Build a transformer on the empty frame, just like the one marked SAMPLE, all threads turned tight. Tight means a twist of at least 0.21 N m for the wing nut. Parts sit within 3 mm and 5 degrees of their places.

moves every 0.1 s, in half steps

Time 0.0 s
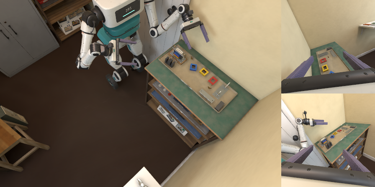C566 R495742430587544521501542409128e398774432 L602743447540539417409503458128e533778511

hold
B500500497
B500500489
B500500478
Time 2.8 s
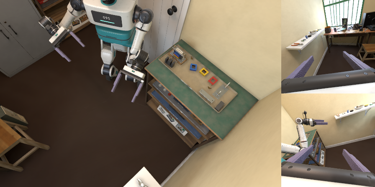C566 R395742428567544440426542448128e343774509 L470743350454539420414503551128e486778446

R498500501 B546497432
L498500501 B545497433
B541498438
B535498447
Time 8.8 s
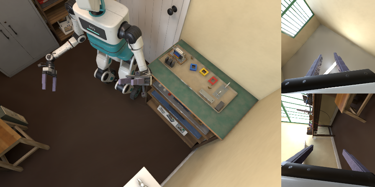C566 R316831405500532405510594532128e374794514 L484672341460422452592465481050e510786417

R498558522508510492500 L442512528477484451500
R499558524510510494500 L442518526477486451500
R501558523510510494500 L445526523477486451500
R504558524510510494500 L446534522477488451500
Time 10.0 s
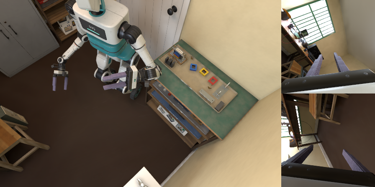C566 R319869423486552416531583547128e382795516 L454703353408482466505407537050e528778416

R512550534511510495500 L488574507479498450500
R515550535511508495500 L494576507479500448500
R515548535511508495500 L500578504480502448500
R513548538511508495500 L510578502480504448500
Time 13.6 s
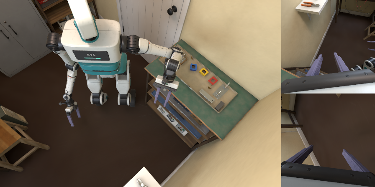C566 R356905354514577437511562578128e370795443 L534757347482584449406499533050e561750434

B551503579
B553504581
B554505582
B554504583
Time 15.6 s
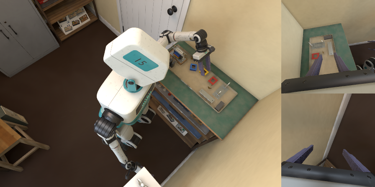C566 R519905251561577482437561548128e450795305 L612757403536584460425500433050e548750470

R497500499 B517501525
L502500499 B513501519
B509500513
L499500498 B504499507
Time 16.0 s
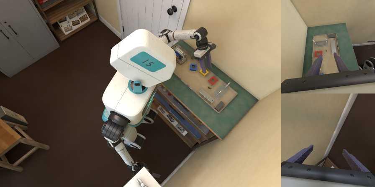C566 R529905250562577485435561544128e459795300 L614757408538585462429500430050e547750471

hold
hold
L500500500
R500500500
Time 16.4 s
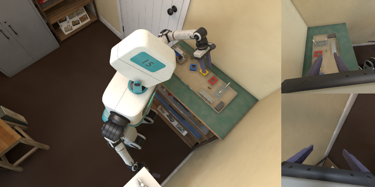C566 R529905250562577485435561544128e459795300 L614757408538585462429500429050e547750471

hold
hold
L492504508500500500492
L480510515
L465520525497500499500e451536497
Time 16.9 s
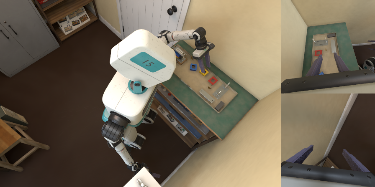C566 R529905250562577485435562544128e459795300 L612758409538584462429500429050e545752471

L453528537497500497500e422538500
L438534549497500497500e393538499
L428540556497500497500e370530494
L425542559497498497500e363528479
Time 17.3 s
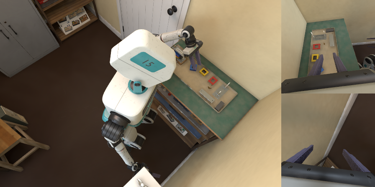C566 R529905250562577485435562544128e459795300 L599766420540582459429500429042e521761470

L425540559497498497500e373532460
L425542559497500497500e373520451
L423544560497500497500e384512444
L423542560497500497500e404516436
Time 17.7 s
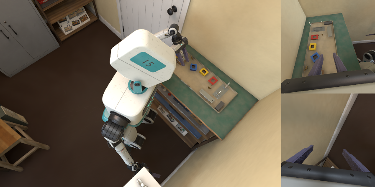C566 R529905250562577485435562544128e459795300 L582775433543579457430500429042e493766459

L425540559e420516433
L428540556497500499500
L435538551497500497500
L450530540
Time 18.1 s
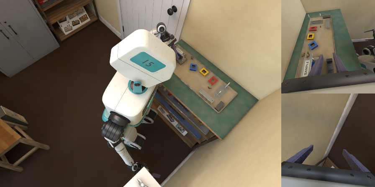C566 R529905250562577485435562544128e459795300 L566783446546577455430500428042e478769445

L468520526500500500500
L484510513
hold
hold
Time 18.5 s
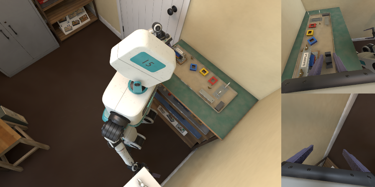C566 R529905250562577485435562544128e459795300 L562786450546577455430500428042e475769442

hold
hold
hold
L502500499
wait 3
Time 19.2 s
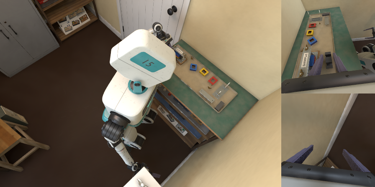C566 R529905250562577485435562544128e459795300 L562786449546577455430500428042e475769443

L502522499
L502542499
L501542502
L501532502
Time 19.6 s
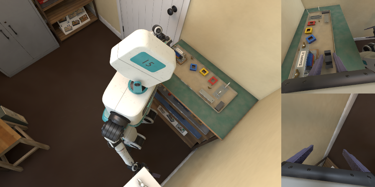C566 R529905250562577485435561544128e459795300 L562793449546577455430500429042e475771440

L500524500
L498516501
hold
L500502500
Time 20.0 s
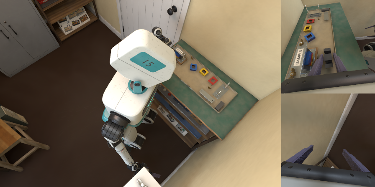C566 R529905250562577485435562544128e459795300 L562796450546577455430500428042e475772438

hold
hold
L500500500500500500480
hold
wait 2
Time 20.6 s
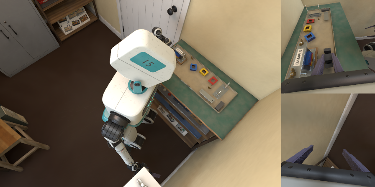C566 R529905250562577485435562544128e459795300 L562797450546577455430500428030e475772438

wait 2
L500498500
L500488500500500500490
L500474500
L500450500
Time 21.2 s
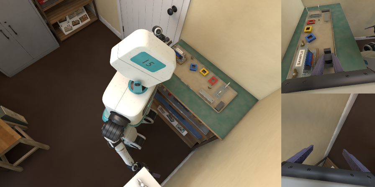C566 R529905250562577485435562544128e459795300 L562793449545577455430500428030e475771439

L504430500499498498500
L534428493499488498500e521492535
L565436484499478498500
L589454474499474498500
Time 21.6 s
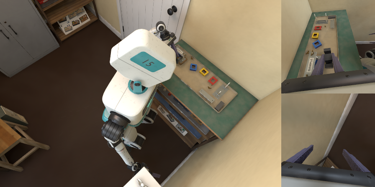C566 R529905250562577485435562544128e460795300 L572779447550577461439500421030e479769447

L597472468499472498500
L601482467499470498500
L600486465499470498500
L599486463499470498500
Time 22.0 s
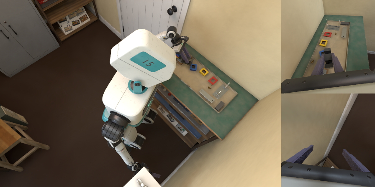C566 R529905250562577485435561544128e460795300 L594776439558577473458500409030e493769456

L597486462499468498500e593500541
L596486460499468498500
L597484457499468498500
L596484454499466498500
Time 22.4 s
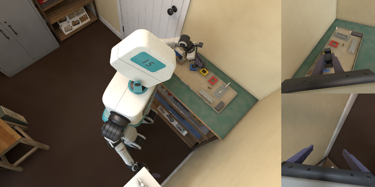C566 R529905250562577485435561544128e459795300 L616774430562577488481500402030e516766466

L591484453499464498500
L584482452499464498500
L577482451499466498500
L556484464499474498500
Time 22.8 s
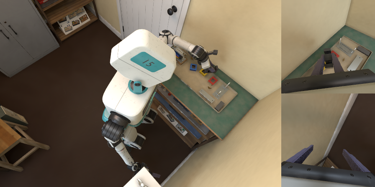C566 R529905250562577485435561544128e459795300 L633772419563577505508500400030e546750471

L533486480501484497500
L519490483498490496500
L518490482499492498500e533432506
L516492491500490500500e531426502
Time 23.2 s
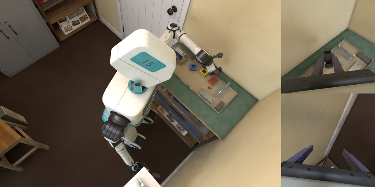C566 R529905250562577485435561544128e459795300 L638771415563577510516500401030e557735472

L515492500502486499500e528478490
L516492491501488497500e534528473
L518490482499492498500e533546469
L518490480499492498500e533542465
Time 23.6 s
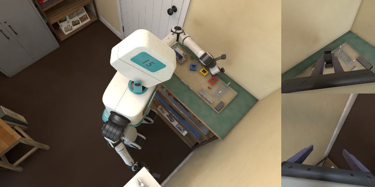C566 R529905250562577485435561544128e459795300 L641771413562577515524500403030e564737467

L523490473499484498500
L536486457499474498500
L543484443499468498500e582546386
L541484437499466498500e578510392
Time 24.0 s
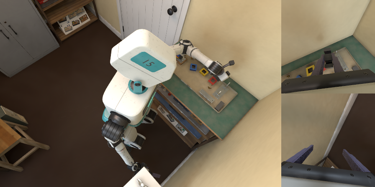C566 R529905250562577485435561544128e460795300 L649769403557577528544500410030e578749448

L537486437499466498500e571468410
L532496441499468498500e560438432
L521530457498472496500e537452454
L507566471498478496500e517480473
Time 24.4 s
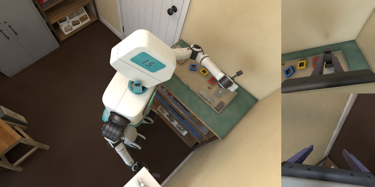C566 R529905250562577485435561544128e460795300 L655774392549576541564500423030e591740431

L499586487e506492493
L498582494498498501500e500492506
L498562501e500490506
L497538499e503490501
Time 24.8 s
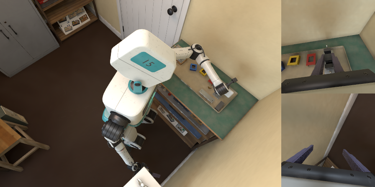C566 R529905250562577485435561544128e459795300 L655791391548577542566500425030e592738431

L497516499500500500500e502494499
hold
hold
hold
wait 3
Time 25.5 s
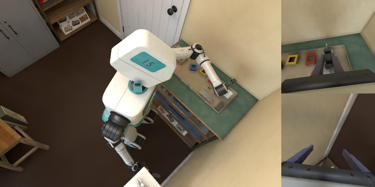C566 R529905250562577485435561544128e459795300 L655792391548577542566500425030e592738431

L496494500
hold
hold
hold
L501500497
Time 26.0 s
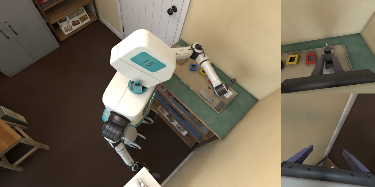C566 R529905250562577485435561544128e459795300 L655792391548577542566500425030e592738431

L503506497502498499500e504494494
L501508497e506488493
L499504498e502492499
L497504499e500498500
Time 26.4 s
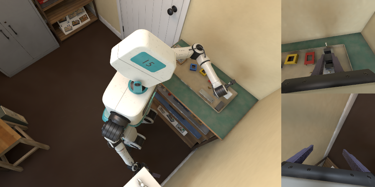C566 R529905250562577485435561544128e459795300 L655794391548577543567500426030e592737430

L498504501
L500502500
hold
hold
L500498500500500500537
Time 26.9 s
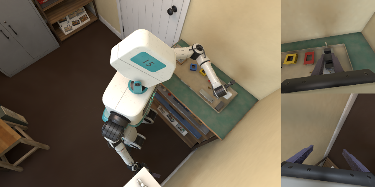C566 R529905250562577485435561544128e460795299 L655796391548577543567500426030e592737430

hold
hold
hold
hold
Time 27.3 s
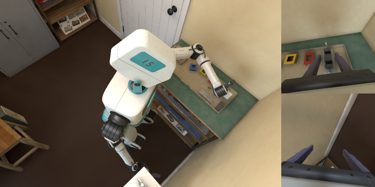C566 R529905250562577485435562544128e460795299 L655795391548577543567500426067e592737430

hold
L497500499
L497490499
L498476501
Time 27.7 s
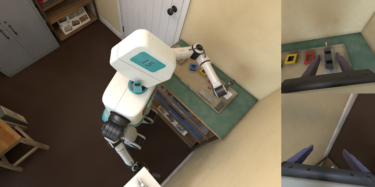C566 R529905250562577485435562544128e460795299 L655794391548577543567500426067e592736430

L498458505498500501500
L492448512
L472464542497502503500
L451490570496502506500
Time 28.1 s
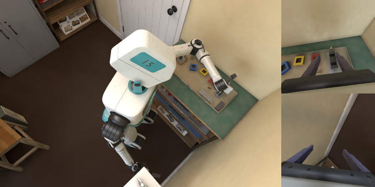C566 R529905250562577485435562544128e460795299 L651785397547578541566500425067e591733436

L442512585496502506500
L442522585496502506500
L442526585496500506500
L442526585496500506500
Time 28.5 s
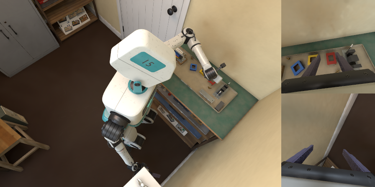C566 R529905250562577485435562544128e460795299 L638790416544581538565500424067e578729456

L444524579496502506500
L449522571496502506500
L462518555
L474512537499500503500
